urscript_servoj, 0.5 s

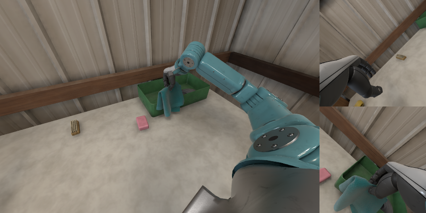R joints 39 68 -9 112 52 -84 37, 523 -445 182, 7 -2 -100, 96 -26 7, 4, tips 9 40 123, 21 57 125, 5 62 126. L joints 76 68 -62 122 48 -51 43, 563 240 194, 35 -12 -93, -87 32 -37, 39, tips 15 -20 124, 21 -74 125, 4 -74 125. Torso joints 242. Base. Head -42 40. Camera 158 -57 506, 57 -51 -64, -67 -74 0
servoj([0.6868, 1.1788, -0.1564, 1.9602, 0.9082, -1.4747, 0.6472]) # right
rq_move(245) # right
set_thumb([0.009, 0.040, 0.123]) # right
set_index([0.021, 0.057, 0.125]) # right
set_middle([0.005, 0.062, 0.126]) # right
servoj([1.3270, 1.1827, -1.0853, 2.1354, 0.8463, -0.8844, 0.7479]) # left
rq_move(150) # left
set_thumb([0.015, -0.020, 0.124]) # left
set_index([0.021, -0.074, 0.125]) # left
set_middle([0.004, -0.074, 0.125]) # left
set_torso([0.242])
set_base([0.000, 0.000, 0.0000])
set_head([-0.7325, 0.6971])

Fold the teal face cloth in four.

servoj([0.7919, 1.0750, -0.2559, 1.7928, 0.8188, -1.4236, 0.5662]) # right
rq_move(255) # right
set_thumb([0.017, 0.057, 0.117]) # right
set_index([0.020, 0.045, 0.120]) # right
set_middle([0.005, 0.055, 0.123]) # right
rq_move(151) # left
set_thumb([0.015, -0.020, 0.125]) # left
set_base([0.000, 0.000, -0.0001])
